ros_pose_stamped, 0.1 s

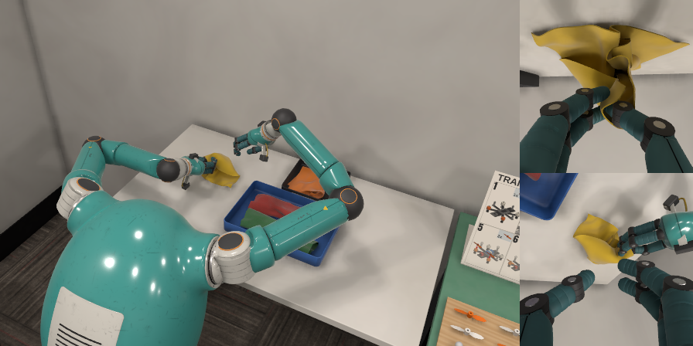R 537 -49 193, 18 59 -78, -66 66 35, 24, tips 0 -21 146, 12 20 147, -12 20 147. L 551 88 84, 89 -12 -44, 15 99 5, 0, tips 0 4 146, 12 -4 148, -12 -4 147. Base. Camera -632 -590 1163, 71 29 -64, 42 -91 5
right_pose: {position: {x: 0.5370, y: -0.0493, z: 0.1929}, orientation: {x: -0.312, y: 0.891, z: 0.265, w: 0.196}}
right_gripper: {position: 0.0243}
right_thumb: {thumb_x: 0.0000, thumb_y: -0.0211, thumb_z: 0.1455}
right_index: {index_x: 0.0115, index_y: 0.0202, index_z: 0.1468}
right_middle: {middle_x: -0.0115, middle_y: 0.0203, middle_z: 0.1469}
left_pose: {position: {x: 0.5515, y: 0.0885, z: 0.0840}, orientation: {x: 0.077, y: 0.844, z: -0.020, w: 0.530}}
left_gripper: {position: 0.0000}
left_thumb: {thumb_x: 0.0000, thumb_y: 0.0039, thumb_z: 0.1460}
left_index: {index_x: 0.0115, index_y: -0.0044, index_z: 0.1477}
left_middle: {middle_x: -0.0115, middle_y: -0.0038, middle_z: 0.1468}
base: {forward: 0.0000, left: 0.0000, turn_left: 0.000}

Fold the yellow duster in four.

right_pose: {position: {x: 0.5367, y: -0.0511, z: 0.1929}, orientation: {x: -0.319, y: 0.886, z: 0.268, w: 0.203}}
right_gripper: {position: 0.0244}
right_thumb: {thumb_x: 0.0000, thumb_y: -0.0206, thumb_z: 0.1455}
right_index: {index_x: 0.0115, index_y: 0.0203, index_z: 0.1468}
right_middle: {middle_x: -0.0115, middle_y: 0.0204, middle_z: 0.1469}
left_pose: {position: {x: 0.5527, y: 0.0907, z: 0.0953}, orientation: {x: 0.118, y: 0.840, z: -0.008, w: 0.530}}
left_thumb: {thumb_x: 0.0000, thumb_y: -0.0236, thumb_z: 0.1281}
left_index: {index_x: 0.0115, index_y: 0.0195, index_z: 0.1342}
left_middle: {middle_x: -0.0115, middle_y: 0.0176, middle_z: 0.1348}
base: {forward: 0.0000, left: 0.0001, turn_left: 0.000}
